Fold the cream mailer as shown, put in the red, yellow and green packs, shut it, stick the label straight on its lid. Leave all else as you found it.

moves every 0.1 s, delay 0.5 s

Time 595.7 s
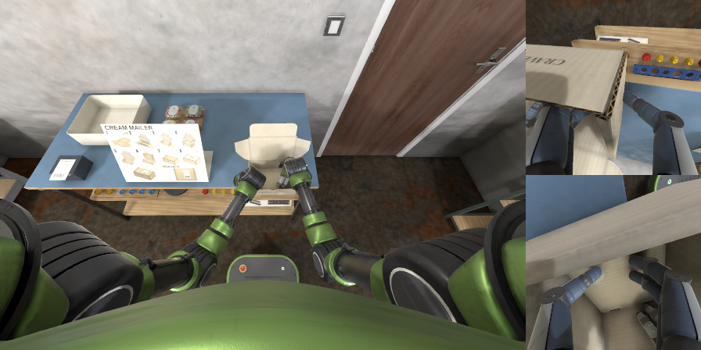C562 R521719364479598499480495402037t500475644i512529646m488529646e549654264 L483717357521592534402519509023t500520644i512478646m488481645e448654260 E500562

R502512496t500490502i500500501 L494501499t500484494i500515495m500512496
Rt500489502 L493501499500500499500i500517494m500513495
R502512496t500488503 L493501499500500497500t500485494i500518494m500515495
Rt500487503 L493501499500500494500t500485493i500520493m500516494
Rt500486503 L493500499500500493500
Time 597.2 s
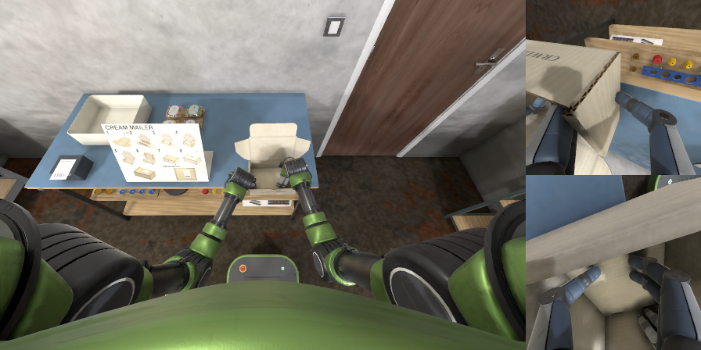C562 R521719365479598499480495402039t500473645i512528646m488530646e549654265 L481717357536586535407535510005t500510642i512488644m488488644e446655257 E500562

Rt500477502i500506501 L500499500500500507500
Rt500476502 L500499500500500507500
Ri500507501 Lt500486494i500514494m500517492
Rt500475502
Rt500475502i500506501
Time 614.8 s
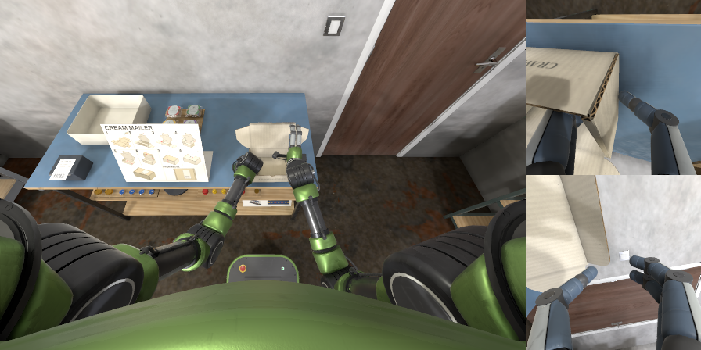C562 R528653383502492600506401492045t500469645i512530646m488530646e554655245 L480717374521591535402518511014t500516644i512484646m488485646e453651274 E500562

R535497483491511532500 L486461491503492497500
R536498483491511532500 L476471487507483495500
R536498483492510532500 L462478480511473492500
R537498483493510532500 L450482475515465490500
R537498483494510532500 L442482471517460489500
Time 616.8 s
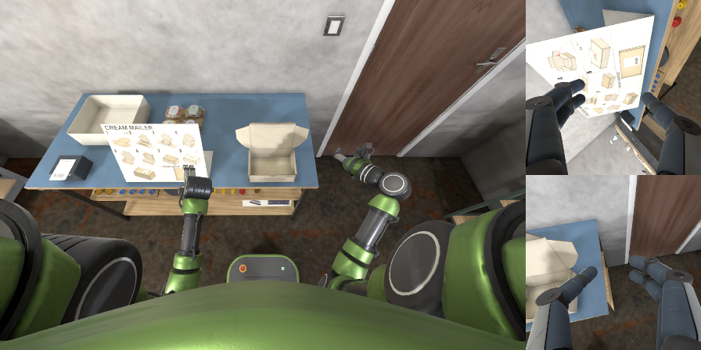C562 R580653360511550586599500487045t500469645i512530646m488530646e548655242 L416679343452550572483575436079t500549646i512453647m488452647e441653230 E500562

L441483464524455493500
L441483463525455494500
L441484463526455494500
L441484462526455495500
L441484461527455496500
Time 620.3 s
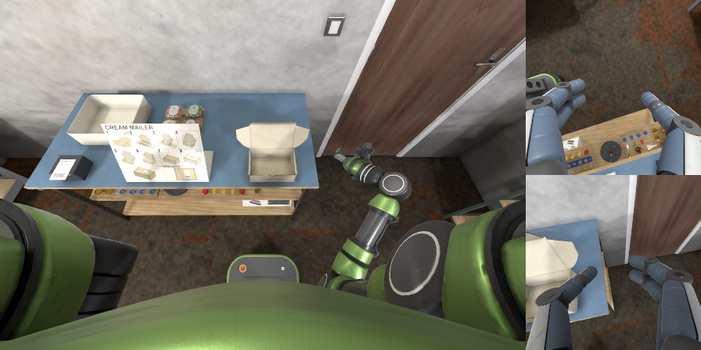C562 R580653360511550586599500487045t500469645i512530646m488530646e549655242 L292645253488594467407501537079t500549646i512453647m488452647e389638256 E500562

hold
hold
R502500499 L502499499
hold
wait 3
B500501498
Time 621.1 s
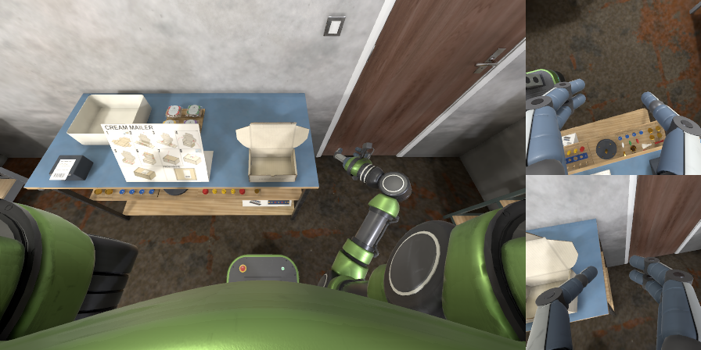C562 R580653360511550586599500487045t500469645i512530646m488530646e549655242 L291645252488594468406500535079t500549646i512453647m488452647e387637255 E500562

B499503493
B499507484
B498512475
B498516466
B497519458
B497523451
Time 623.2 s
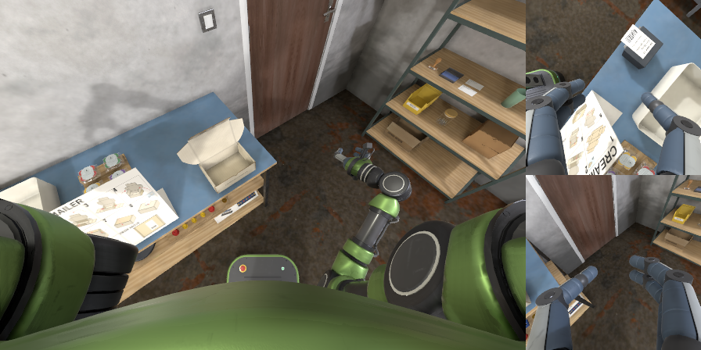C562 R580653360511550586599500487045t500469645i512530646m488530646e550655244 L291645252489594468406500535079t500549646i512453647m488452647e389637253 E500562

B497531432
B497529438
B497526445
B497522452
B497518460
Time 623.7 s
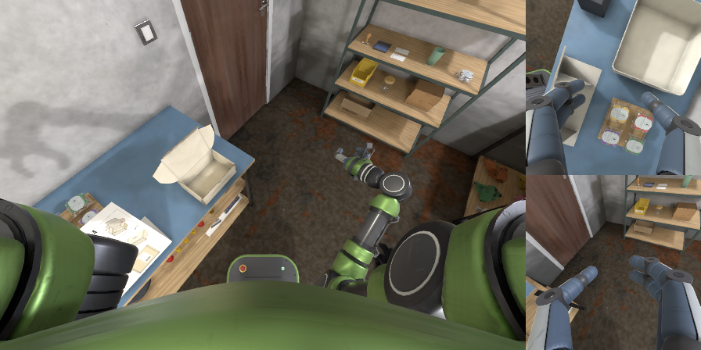C562 R581653360511550586599500487045t500469645i512530646m488530646e551655244 L291645252489594468406501535079t500549646i512453647m488452647e389637253 E500562

B497514468
B498511476
B499507485
B500503493
hold
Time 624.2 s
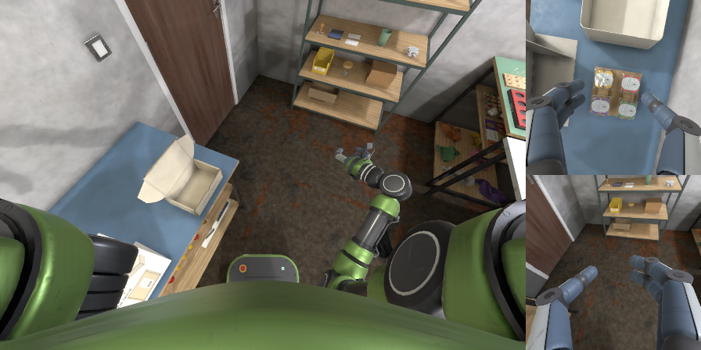C562 R581653360511550586599500487045t500469645i512530646m488530646e549655242 L291645252489594468406501535079t500549646i512453647m488452647e388637255 E500562

hold
hold
hold
hold
L499505497t500504500i500495500m500495500
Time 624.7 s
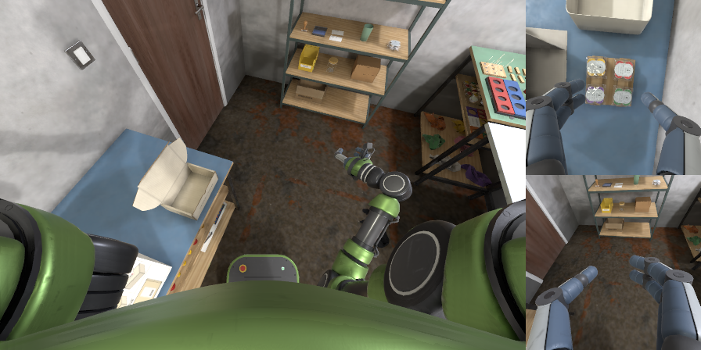C562 R581653360511550586599500487045t500469645i512530646m488530646e549655242 L291645252489594468406500535079t500549646i512453647m488452647e388637255 E500562

L497513496501500500500t500508500i500491500m500492500
L492527492503501500500
L487540489504501500500
L482553485506502499500
L479561484506501499500
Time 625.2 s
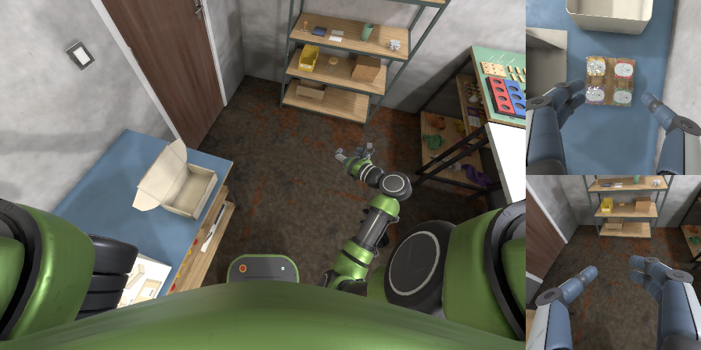C562 R580653360511550586599500487045t500469645i512530646m488530646e549655242 L291645252488594468406500535080t500549646i512452647m488452647e387637255 E500562

L477565483507501499500
L477565483507500498500
L479562484508499498500
L481557485507498498500
L485545488506498498500
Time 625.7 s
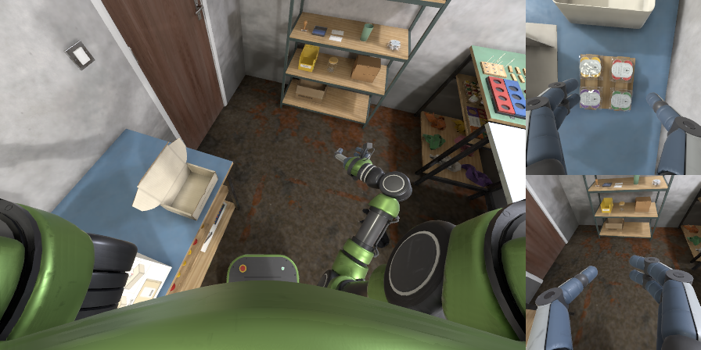C562 R580653360511550586599500487045t500469645i512530646m488530646e549655242 L286659249489595472407500536095t500557646i512444647m488445647e388638253 E500562

L490531492
L494516495
L499507498501500500500
hold
L501499499
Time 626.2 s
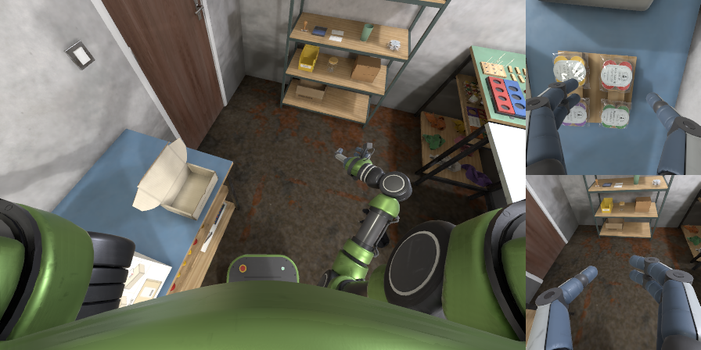C562 R581653360511550586599500487045t500469645i512530646m488530646e549655242 L277685243493598481406500535095t500557646i512444647m488445647e385635248 E500562

hold
hold
L500503499
L500509499
L500519498
L500528497
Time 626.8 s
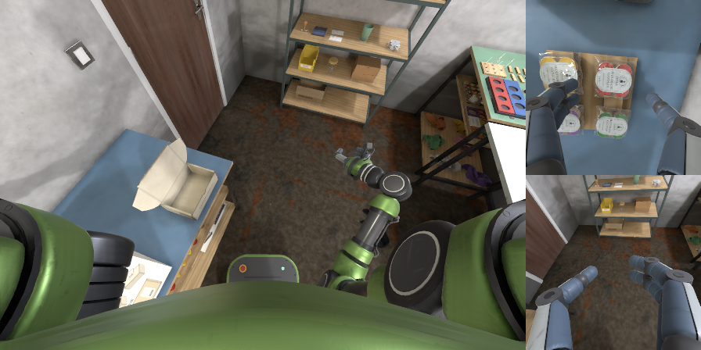C562 R581653360511550586599500487045t500469645i512530646m488530646e549655242 L275691241494598484406500534095t500557646i512444647m488445647e381632247 E500562

L500533497500501500500
L500534497
L500532497
L500528497
L501523498
L501517498
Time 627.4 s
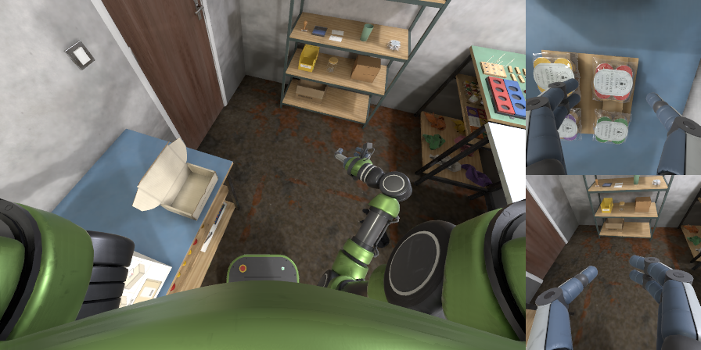C562 R581653360511550586599500487045t500469645i512530646m488530646e549655242 L274695241494598484406500534095t500557646i512444647m488445647e380631247 E500562

hold
L501504499
hold
hold
hold
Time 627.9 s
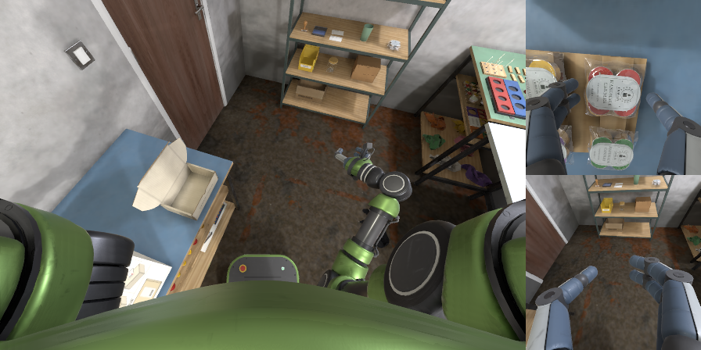C562 R581653360511550586599500487045t500469645i512530646m488530646e549655242 L274709240494598484406500535095t500557646i512444647m488445647e376627246 E500562

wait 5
Lt500492500i500508500m500507500
Lt500488500i500511500m500511500
Lt500488500i500511500m500511500
Lt500488500i500511500m500511500
Lt500501500i500511500m500511500
Li500512500m500511500
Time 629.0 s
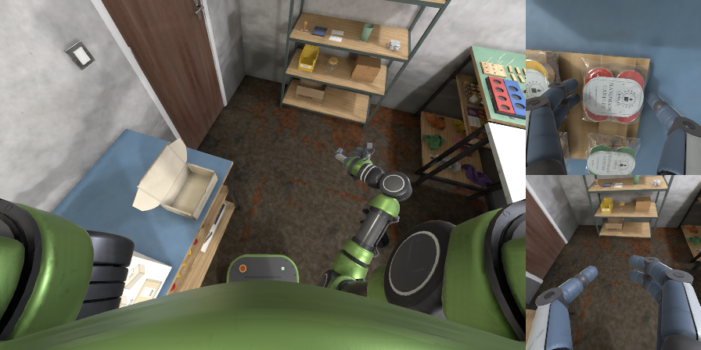C562 R581653360511550586599500487045t500469645i512530646m488530646e549655242 L274712240494598484406500535095t500557646i512444647m488445647e374625246 E500562

Li500511500m500511500
Lt500493500i500500499m500500499
Lt500487500i500500499m500501499
Lt500487500i500501500
Li500503500
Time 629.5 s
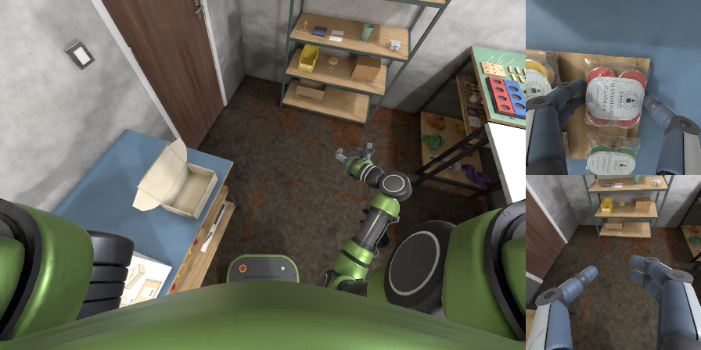C562 R581653360511550586599500487045t500469645i512530646m488530646e549655242 L274712240494598484406500535075t500547646i512456647m488455647e375625246 E500562

Lt500492500i500505500m500505500
Lt500492500i500506500m500506500
hold
Lt500493499i500506499m500506500
Lt500493499i500506499m500506500
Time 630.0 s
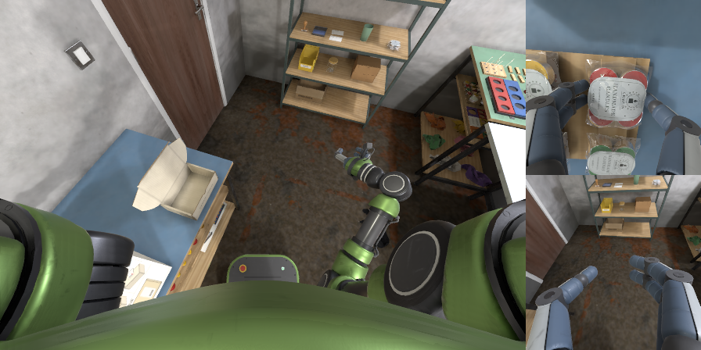C562 R581653360511550586599500487045t500469645i512530646m488530646e549655242 L274712240494598484406500535071t500546645i512458647m488457646e375625246 E500562

Lt500493499i500506499
Lt500493499i500506499m500506499
Li500506500
Lt500493500i500506500m500506500
Li500506500m500506500
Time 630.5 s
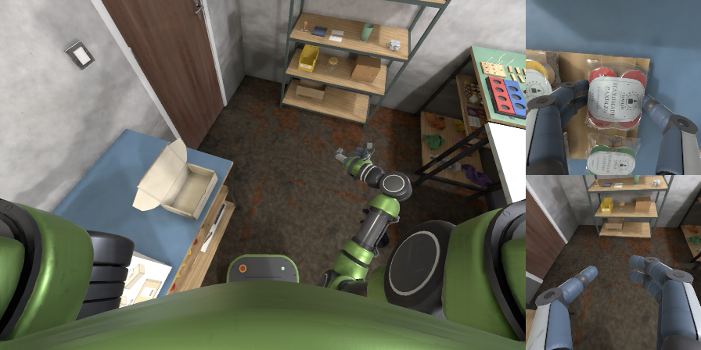C562 R581653360511550586599500487045t500469645i512530646m488530646e549655242 L274712240494598484406500535065t500542646i512460647m488459647e375625246 E500562

Lt500493500i500506500
Li500506499m500506499
Lt500493499i500507499
Lm500506499
Lt500493499
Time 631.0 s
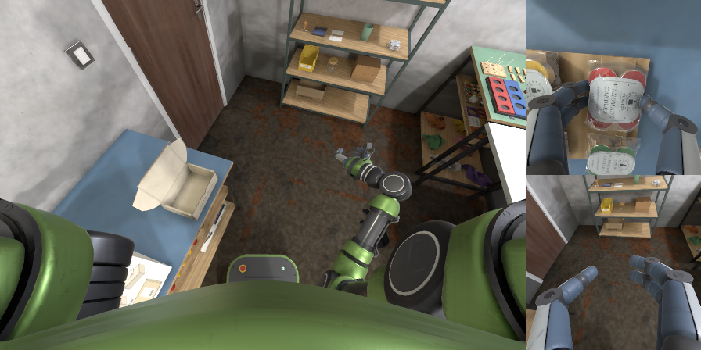C562 R581653360511550586599500487045t500469645i512530646m488530646e549655242 L274712240494598484406500535059t500539645i512463646m488463646e375625246 E500562

L501494500i500506499
L501488500m500505500
L504480503500501500500m500505500
L509473506500503499500i500505500
L518468515501507497500t500496500
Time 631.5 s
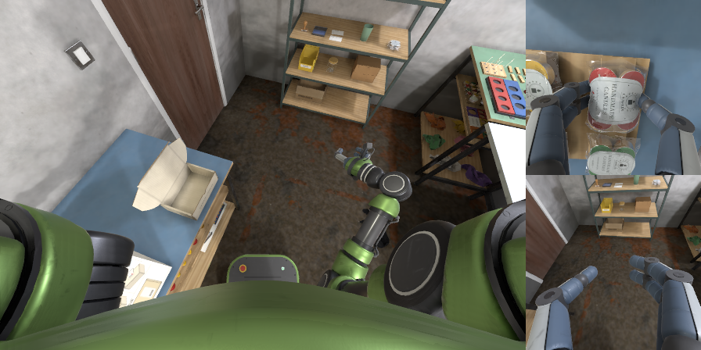C562 R581653360511550586599500487045t500469645i512530646m488530646e549655242 L274712240494598484406500535053t500536645i512466646m488465646e375625246 E500562

L528464524501510496500t500497500i500503500m500503500
L538461532501514494500m500502500
L544460537500516494500t500498500i500502500
L548458539501517494500m500501500
L549458541501517494500t500498500
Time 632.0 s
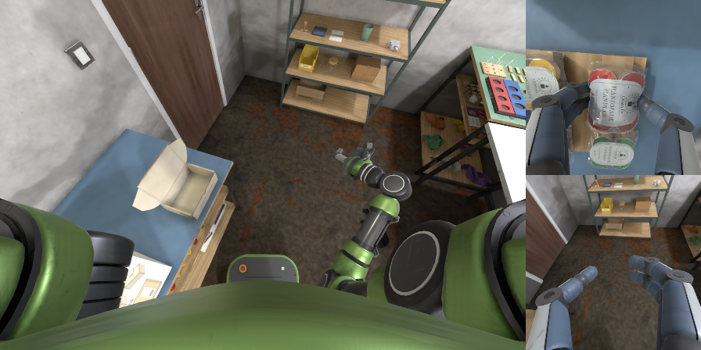C562 R581653360511550586599500487045t500469645i512530646m488530646e549655242 L275707241494598484407500536050t500534645i512467646m488467646e378629247 E500562

L550459540501518495500
L551459540501518496500t500496499m500503499
L552460540501519496500t500494499i500505499m500504499
L553461539501519497500t500493499m500505499
L554462539502519497500
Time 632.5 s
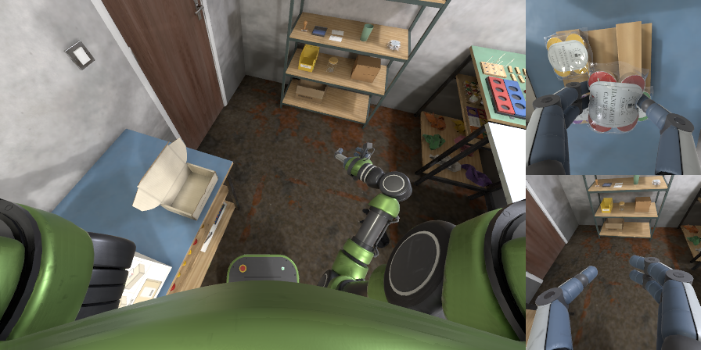C562 R581653360511550586599500487045t500469645i512530646m488530646e549655242 L289692253498599485415506552052t500536646i512467647m488467647e391640250 E500562

L555464538502519498500
L557465537502520498500t500496500i500503500m500503500
L559467536502521499500t500497500m500502500
L561469535502521499500t500498500i500502500
L563472533502522500500m500502500
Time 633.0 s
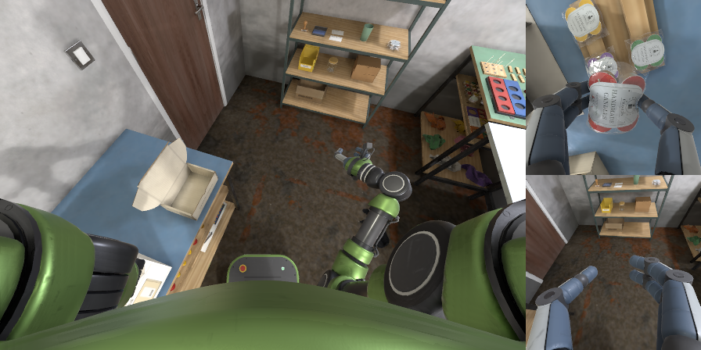C562 R580653360511550586599500487045t500469645i512530646m488530646e549655242 L309676269499599486431509572051t500535645i512467647m488467646e403646254 E500562

L565476531502523500500t500498500
L568481528503524501500m500502500
L570487525503525501500
L573493521503525502500t500496499m500503499
L573500519502525502500t500495499i500504499m500504499
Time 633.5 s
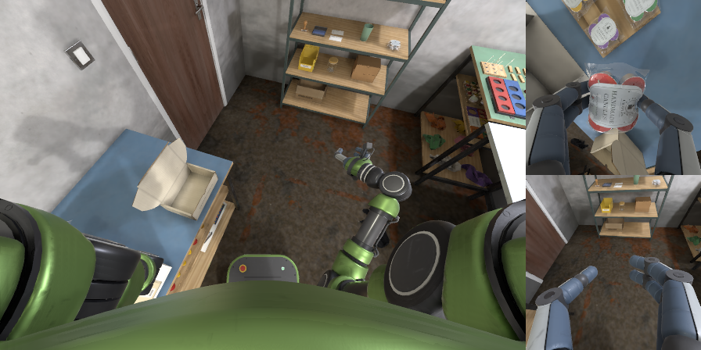C562 R580653360511550586599500487045t500469645i512530646m488530646e549655242 L331662285496599489454508588052t500535646i512467647m488467647e413650257 E500562

L574506518501525502500
L572512519500525502500t500495499
L570518521499524502500
L566525525498521503500
L563530529498518504500t500497500m500503500
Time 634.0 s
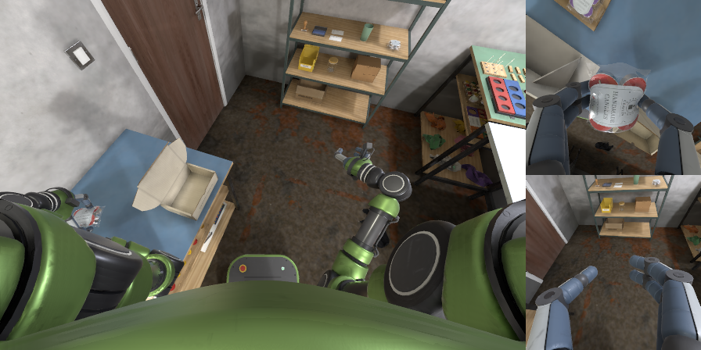C562 R580653360511550586599500487045t500469645i512530646m488530646e549655242 L355655295492599493481505598053t500537646i512467647m488466647e427654256 E500562

L558535533499515505500i500502500m500502500
L553539536500512505500t500498500
L546544539502508504500
L540547542504505502500t500496500
L533549543505503499500t500495499i500504499m500504499
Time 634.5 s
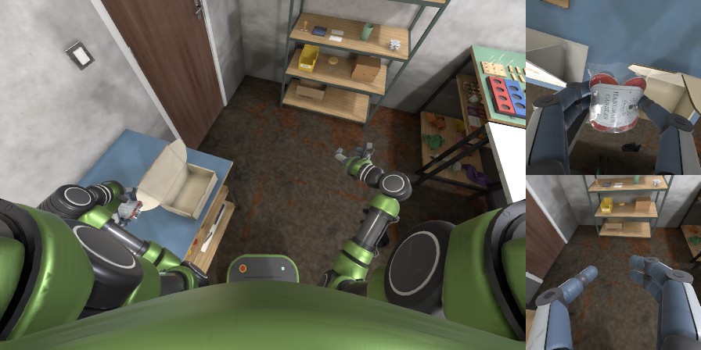C562 R580653360511550586599500487045t500469645i512530646m488530646e548655242 L386660305486599497518506598051t500535645i512468646m488467647e446655246 E500562

L527548542506501497500t500494499
L520542535506500496500
L513532526505499496500i500503500
L507520516504499497500t500497500
Li500502500m500502500
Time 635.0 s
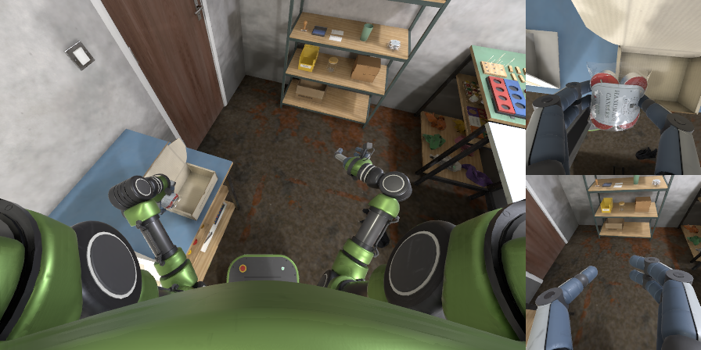C562 R580653360511550586599500487045t500469645i512530646m488530646e548655242 L407676320479598499533508594053t500537646i512467647m488466647e450654234 E500562

L501503503t500498500i500502500
L500500500501500499500
L500500500
Lt500496499
Lt500495499i500504499m500503499
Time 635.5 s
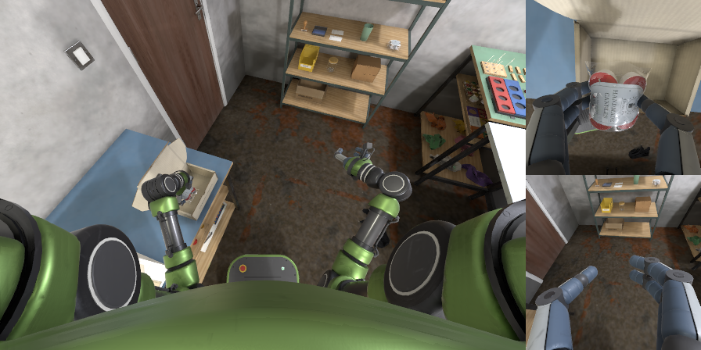C562 R580653360511550586599500487045t500469645i512530646m488530646e548655242 L415691333482598505533502594051t500535645i512467647m488467646e448654234 E500562

L500499499m500504499
hold
Lm500503500
hold
Li500502500
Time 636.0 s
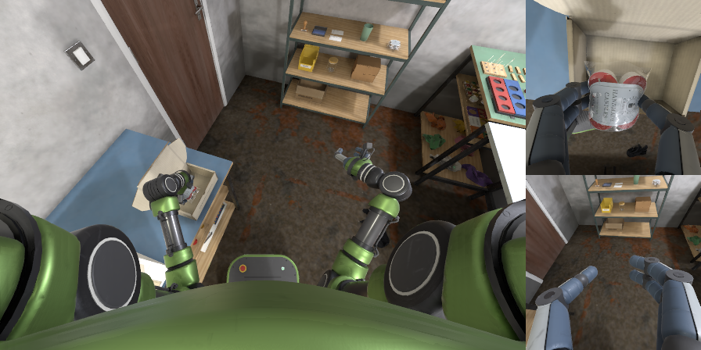C562 R580653360511550586599500487045t500469645i512530646m488530646e548655242 L415692334484598506533500594053t500536646i512467647m488466647e448654234 E500562

Lt500497500
hold
Lm500503500
hold
Lt500495499
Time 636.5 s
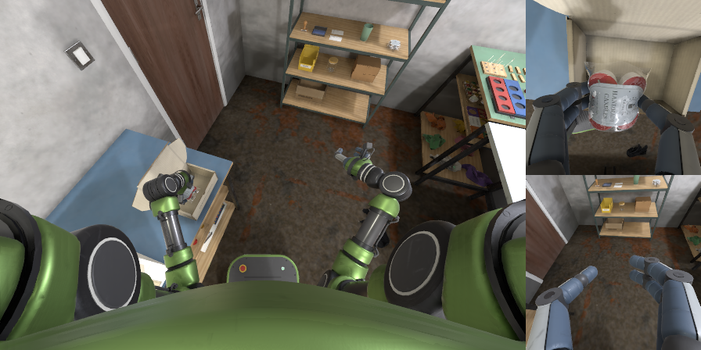C562 R580653360511550586599500487045t500469645i512530646m488530646e548655242 L415692334484598506533500594051t500536645i512468646m488466647e448654234 E500562

Li500503499
hold
hold
Lt500497500i500503500
hold
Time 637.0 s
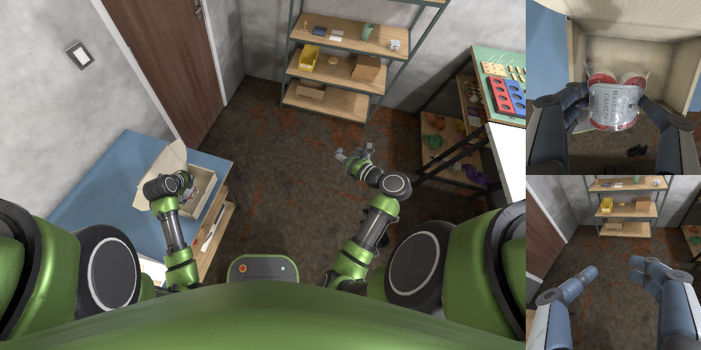C562 R580653360511550586599500487045t500469645i512530646m488530646e548655242 L415692334484598506533500594053t500536646i512467647m488466647e448654234 E500562

hold
hold
hold
hold
hold
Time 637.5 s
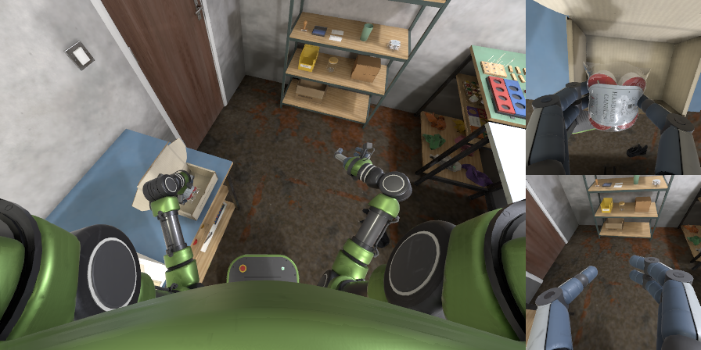C562 R580653360511550586599500487045t500469645i512530646m488530646e548655242 L415692334484598506533500594052t500536645i512467646m488466647e448654234 E500562

hold
hold
hold
hold
hold
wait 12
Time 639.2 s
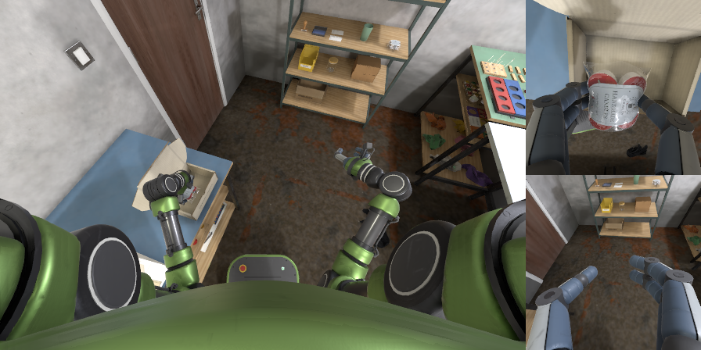C562 R580653360511550586599500487045t500469645i512530646m488530646e548655242 L415692334484598506533500594052t500536646i512467647m488466647e448654234 E500562

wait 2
L499502504
L498505510
L496511520
L495517526
L495525526
L496532521
L498539513
L499542506
L500539501
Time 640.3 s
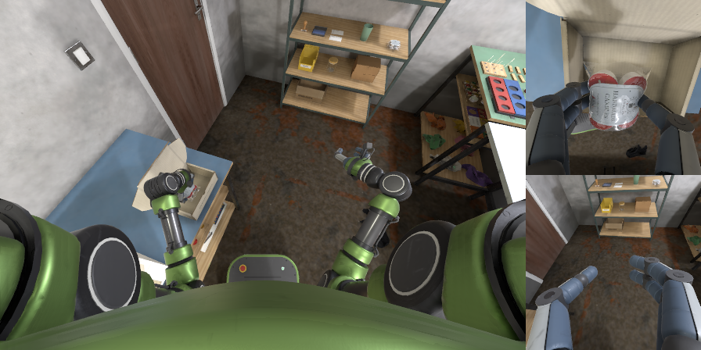C562 R580653360511550586599500487045t500469645i512530646m488530646e548655242 L415694337484598506533500594052t500536646i512467647m488466647e447654237 E500562

L500533499
L500525499
L500518499
L500511499
hold
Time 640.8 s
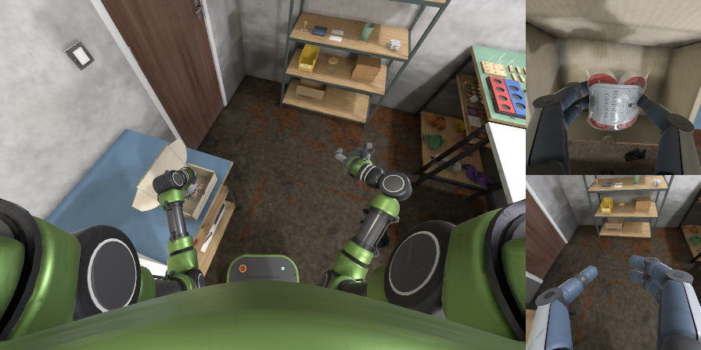C562 R580653360511550586599500487045t500469645i512530646m488530646e548655241 L414707345484599506533500594052t500536646i512467647m488466647e444655243 E500562

hold
hold
hold
L500499499
hold
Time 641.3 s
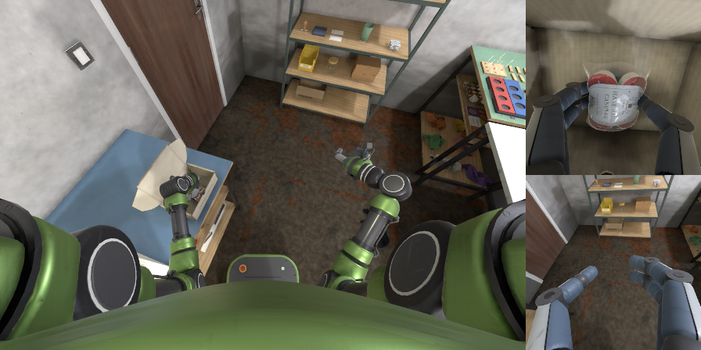C562 R580653360511550586599500487045t500469645i512530646m488530646e548655242 L414717345484599506533500594052t500536646i512467647m488466647e444655244 E500562

L499499499
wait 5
Lt500501500i500498500m500499500
Lt500511501i500488501m500488501
Lt500519500i500479500m500480500
Lt500517499i500481499m500481499
Lt500512499i500486499m500486498
Lt500505499i500494499m500494499
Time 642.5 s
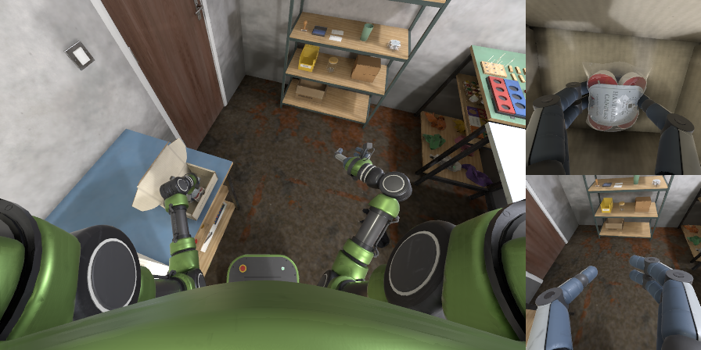C562 R580653360511550586599500487045t500469645i512530646m488530646e548655242 L413718345484598506533500594052t500536646i512467647m488466647e444655244 E500562

Lt500501500m500499500
hold
hold
hold
hold
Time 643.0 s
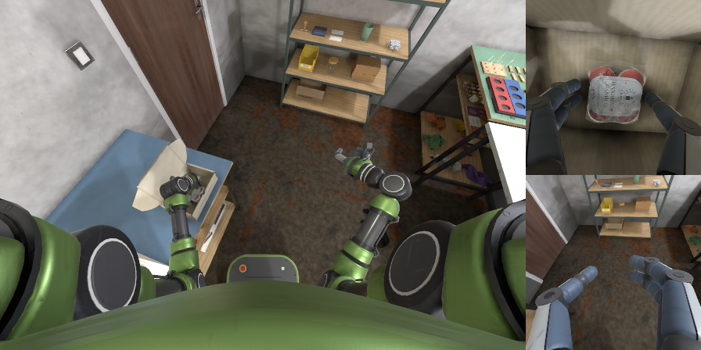C562 R580653360511550586599500487045t500469645i512530646m488530646e548655242 L413718345484598506533500594094t500556646i512446647m488445647e444655244 E500562

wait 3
L500494499
L501487499
L501476499
L501465499
L500456498
L499450497
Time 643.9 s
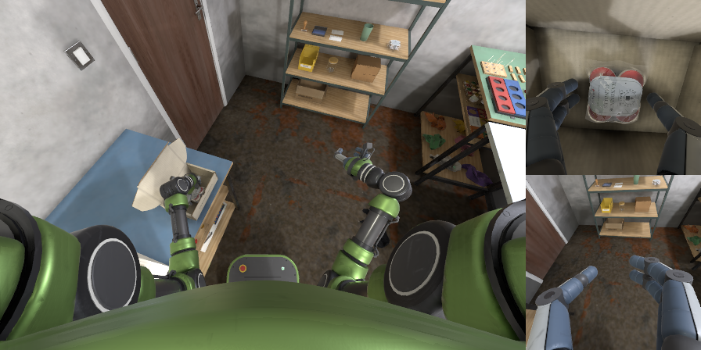C562 R580653360511550586599500487045t500469645i512530646m488530646e548655242 L413718345484598506533500594097t500557645i512444646m488444647e444655244 E500562

L497452489498500503500
L495457480497501507500
L492459467495502510500
L488458457493502512500
L483455450492501512500
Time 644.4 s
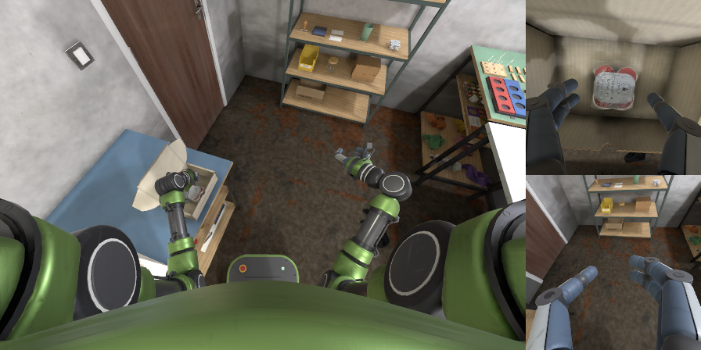C562 R580653360511550586599500487045t500469645i512530646m488530646e548655242 L414708345484598506533500594097t500557645i512443646m488444647e445655243 E500562

L477455448492500510500i500501500
L471456448493497506500
L465458450494495503500
L458461453497492500500
L452464455499489499500
